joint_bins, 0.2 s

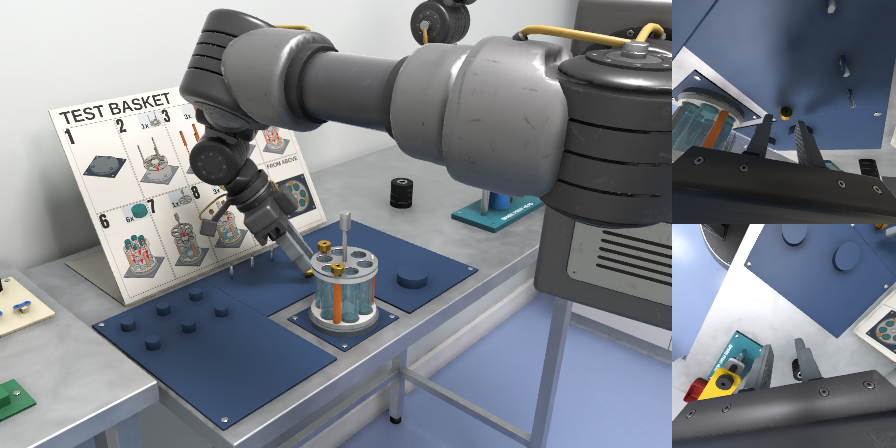R joints 123 34 -125 124 -63 14 -135, 449 -252 146, 0 0 -100, 76 65 0, 31. L joints 91 -2 -123 56 -54 54 15, 532 -1 19, -46 -34 -82, 60 -80 -1, 32. Torso joints 776. Base. Camera -13 726 492, 51 -76 -42, -83 -56 1

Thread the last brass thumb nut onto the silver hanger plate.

128 129 128 129 128 128 128 72 123 126 125 123 130 128 126 73 128 128 128 128
